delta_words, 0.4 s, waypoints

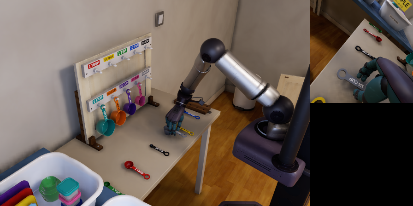R 120 868 1130, 0 100 0, -61 0 -79, 26, tips 15 27 125, 23 68 125, 6 68 126, -10 40 66, -22 39 59. Base. Camera 904, 1 52 85, 100 -1 0

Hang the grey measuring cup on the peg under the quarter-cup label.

R up 1 cw 1 close 14t500508500i500493500m500491500r500501499l500500499 B500500500
